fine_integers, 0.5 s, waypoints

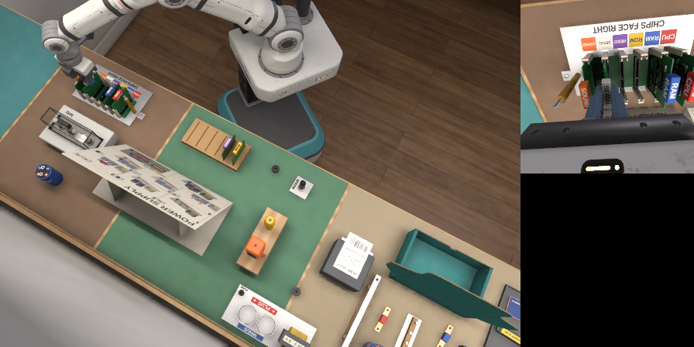R -85 -644 916, 1 -1 -100, 81 59 0, 11. Base. Camera 797 -415 2080, -28 13 -95, 41 91 0
-8461,-64428,91602,14124,27946,-137,1055,0,0,0

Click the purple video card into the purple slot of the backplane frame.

-8470,-64449,91613,14059,28002,-123,2555,14,-3,-2
